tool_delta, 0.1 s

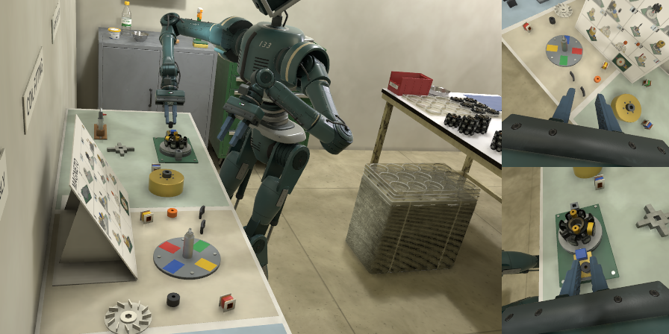R -215 713 1846, 18 76 -63, -96 0 -28, 17. L 8 556 1354, -39 78 -49, -78 -1 62, 36. Base. Camera 1649, 6 42 90, 99 -14 0

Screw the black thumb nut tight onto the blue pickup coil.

R500501500499500500483 L500500500 B500500500
